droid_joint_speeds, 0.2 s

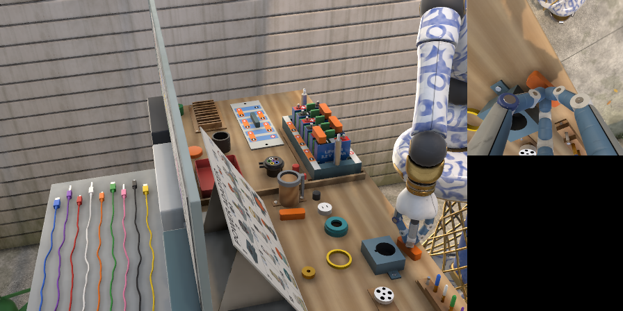R joints -32 33 23 109 -18 41 -55, 346 337 34, 0 1 -100, -50 87 0, 0, tips 0 -6 146, 6 4 146, -6 4 146. Torso joints 532. Base. Camera 857 1107 838, -12 -83 -54, -98 17 -5

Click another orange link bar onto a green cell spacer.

[0.07, -0.06, 0.01, 0.10, 0.01, -0.05, -0.04, 1.00, 0.000, 0.000, 0.000, -0.005, 0.000, 0.002, 0.000, 0.000, 0.000, 0.000, 0.000, 0.000, 0.00]
